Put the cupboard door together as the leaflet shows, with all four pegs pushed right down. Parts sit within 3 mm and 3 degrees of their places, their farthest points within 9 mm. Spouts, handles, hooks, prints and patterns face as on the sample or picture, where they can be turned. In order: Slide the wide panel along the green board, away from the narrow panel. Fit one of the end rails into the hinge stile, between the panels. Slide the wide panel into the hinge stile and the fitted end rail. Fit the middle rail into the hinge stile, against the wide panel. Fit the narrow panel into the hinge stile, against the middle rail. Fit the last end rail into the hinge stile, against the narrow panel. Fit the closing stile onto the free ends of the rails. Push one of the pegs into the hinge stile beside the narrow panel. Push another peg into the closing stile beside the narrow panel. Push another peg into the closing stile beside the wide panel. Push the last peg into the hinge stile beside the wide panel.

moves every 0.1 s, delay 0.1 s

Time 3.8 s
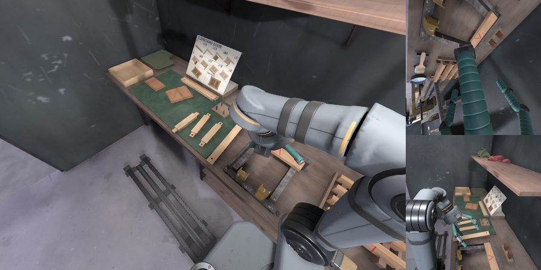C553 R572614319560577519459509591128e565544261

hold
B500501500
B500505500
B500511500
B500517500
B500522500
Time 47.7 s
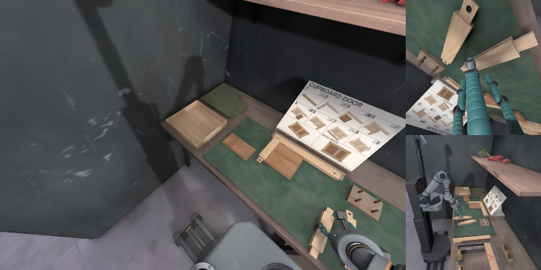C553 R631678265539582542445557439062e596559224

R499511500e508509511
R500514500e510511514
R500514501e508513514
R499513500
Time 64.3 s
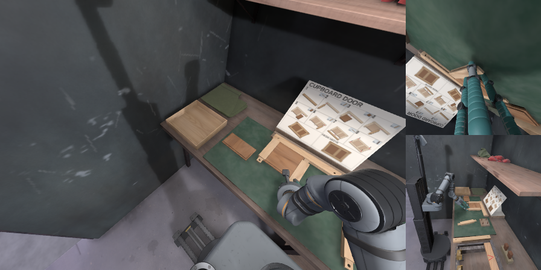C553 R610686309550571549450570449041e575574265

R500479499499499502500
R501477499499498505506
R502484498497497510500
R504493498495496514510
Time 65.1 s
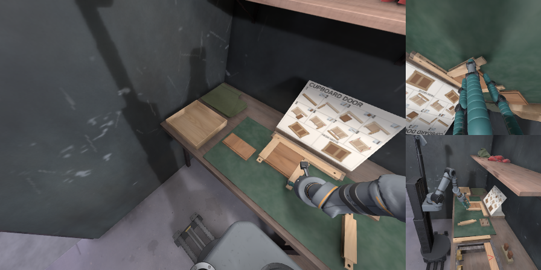C553 R612676307523588543437547438057e595557252

R504502496490497510500
R502503498491499507500
R502503497492499506500
R502503498492499505506
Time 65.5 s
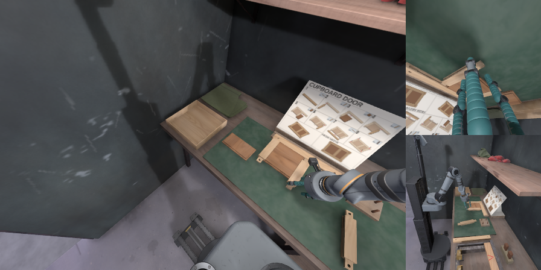C553 R614677306508595530435528430062e602553259

R503504498492499504500
R502505498492500503500
R501505497492500503500
R501504497491499502504
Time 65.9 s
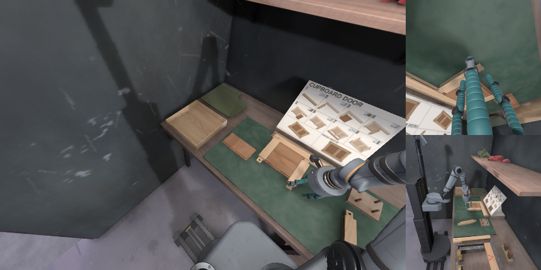C553 R615678305501598519434515426068e603552270

R503505496488499502500
R505506494484499503503
R507509494485499502500
R506513496489500500500
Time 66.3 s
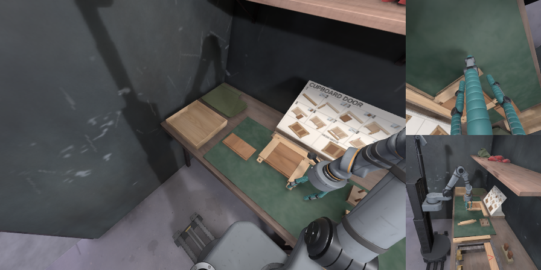C553 R616680303495600500436497423075e604556281

R503516498
R501517500498500500500
R500515500
R500513499499500501500
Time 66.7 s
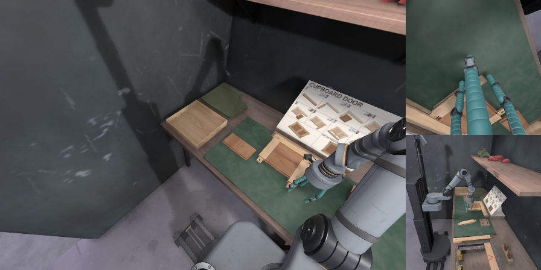C553 R617687302495600492436490424075e607561288

R499510498498500501500
R497511496496501503492
R497513496496503504500
R496513496495505504485
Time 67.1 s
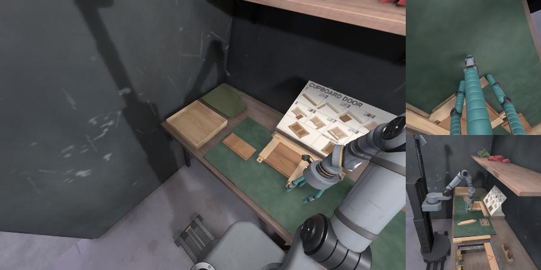C553 R618689303495600492436491424074e608562289

R496513496494506504500
R497514498494507505487
R497514498494507505500
R496514496493507505489
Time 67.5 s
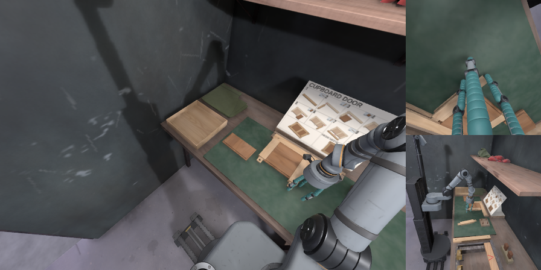C553 R618689305494600493431491428059e608562289

R496514496493507505500
R496514496493508505489
R495514495493508505500
R495514495493508506490
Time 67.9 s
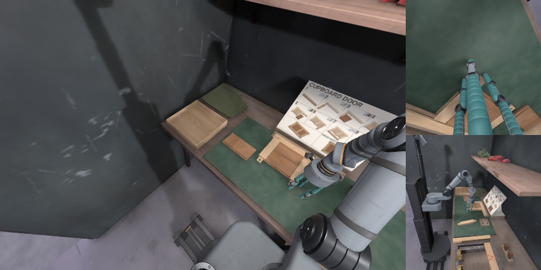C553 R618689306493599493426490434049e608563290

R495514494494509506500
R494514494494510506491
R495514494493511506500
R496515495493512506489
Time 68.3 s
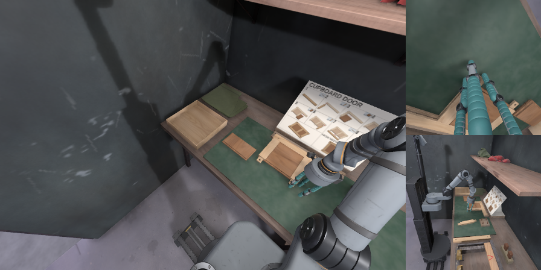C553 R618689307491599493420489440044e609563291

R497515496494512506500
R498515497494511506500
hold
hold
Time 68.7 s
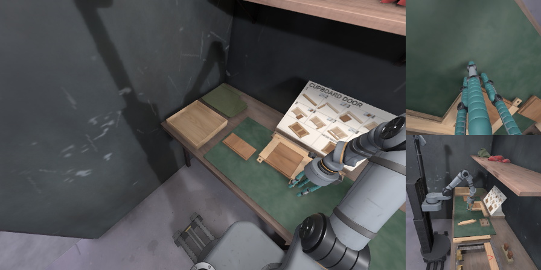C553 R618689307490599492416487447040e610564291

R500515497495507506505
hold
hold
hold
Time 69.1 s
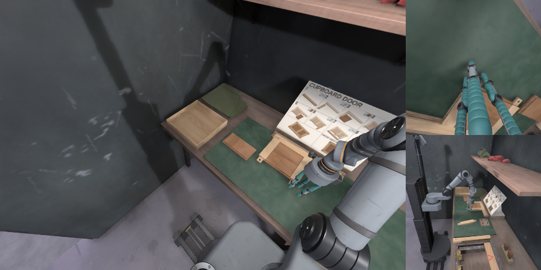C553 R618689307489599492416487447040e610564291

hold
R500513497496505505500
R500511498496504504509
R501507498497501503510
R501502498498498502503
R501494498498496501500
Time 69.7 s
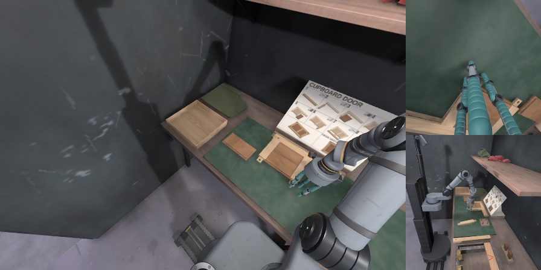C553 R617688306489599492417487445045e609563290

R500485499499495500500
R495477503502494501503
R489475508503492503512
R481479519506486505500e490490489
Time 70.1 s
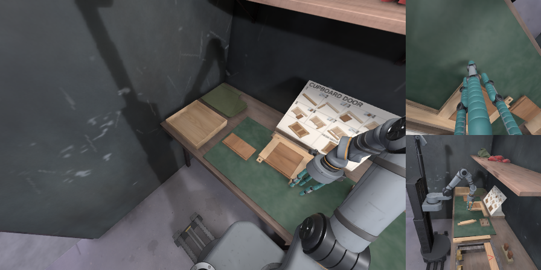C553 R615680307489599492424487436046e604558285

R473485530510480506519e490493494
R467489535514477507500
R463490538516475507514
R462491539517474506500
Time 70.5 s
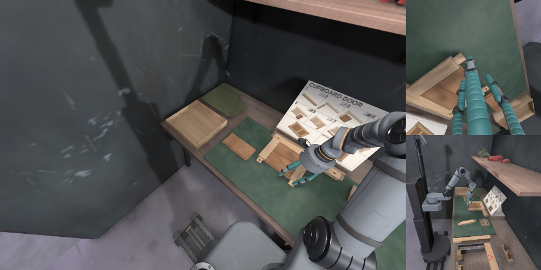C553 R601674321481598506451495413069e599556284

R462492540517474505518
R462493540518474504500
R462494540519474503516
R463496539520475502500
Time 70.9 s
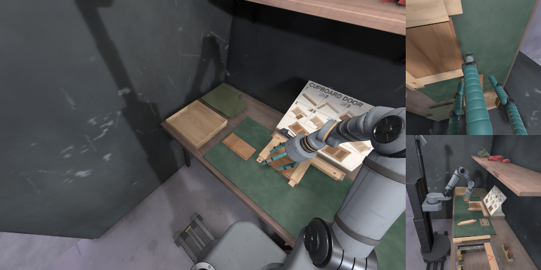C553 R585670339471593520488518402090e594557287

R463498539521476502518
R464500539522477500500
R464503539522478499515
R464507538522478498500
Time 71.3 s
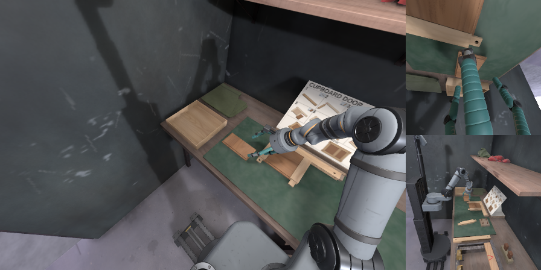C553 R570670353462586534519543412109e592560291

R465510537522480497514
R469511534521483496500
R473511529518485496508
R481509521514489497500
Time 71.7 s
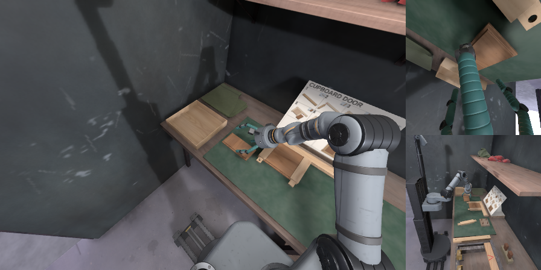C553 R554675370454575547546566441128e588573299

R489507513509494499500
R496504506
R499501502502500500500
hold
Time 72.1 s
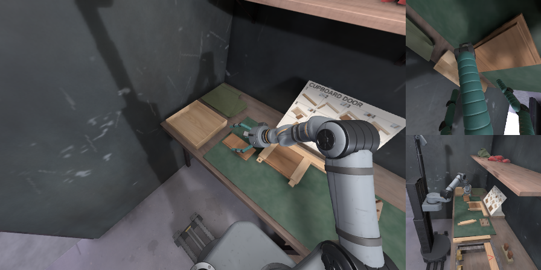C553 R551676374452572550550570449128e587578299

hold
R501504500
R501508500
R501511501
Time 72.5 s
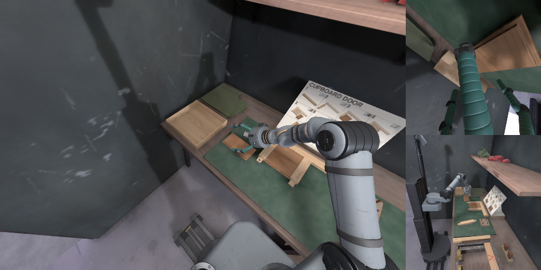C553 R551678374452572551550570449128e587579300

R501513501
R501514500
R501512500
R500509500
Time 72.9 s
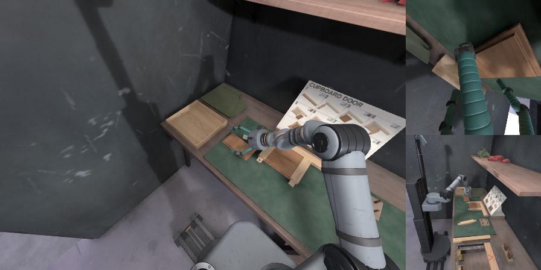C553 R551684374452571551550570449128e587584301

R499506500500500500477
hold
hold
hold
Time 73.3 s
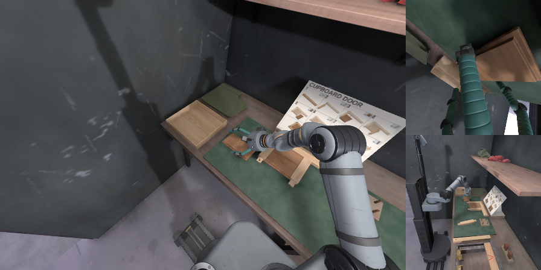C553 R551685374452571551550570449117e587585302

hold
hold
hold
hold
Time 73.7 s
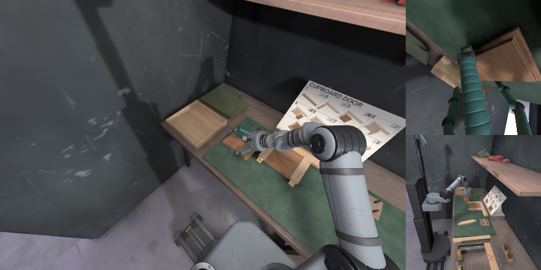C553 R551685374452571551550570449115e587585302

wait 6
Re498494507
hold
Re496491512
hold
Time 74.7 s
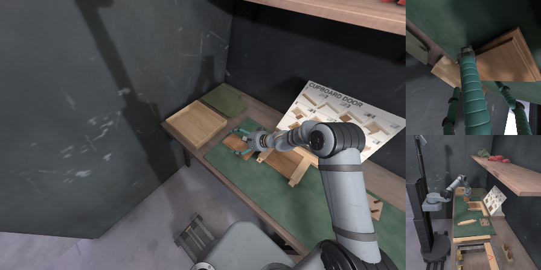C553 R551685374452571551550570449115e587583305

Re496493511
R501500500e496492514
Re496493512
Re496494509
